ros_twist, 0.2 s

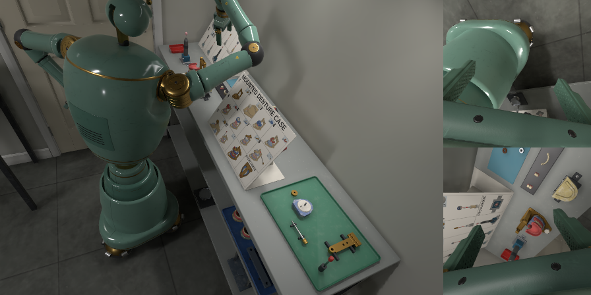R 547 -201 1171, 32 2 -95, -95 0 -32, 96. L 113 338 650, -8 -26 -96, 96 24 -15, 110. Base. Camera -624 -693 1744, 65 23 -72, 44 -89 11

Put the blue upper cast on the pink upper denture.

right_twist: {linear: {x: -0.010, y: -0.044, z: 0.001}, angular: {x: 0.00, y: 0.00, z: -0.15}}
right_gripper: {position: 0.096}
left_twist: {linear: {x: 0.000, y: 0.000, z: 0.000}, angular: {x: 0.00, y: 0.00, z: 0.00}}
left_gripper: {position: 0.110}
cmd_vel: {linear: {x: 0.000, y: 0.000}, angular: {z: 0.00}}
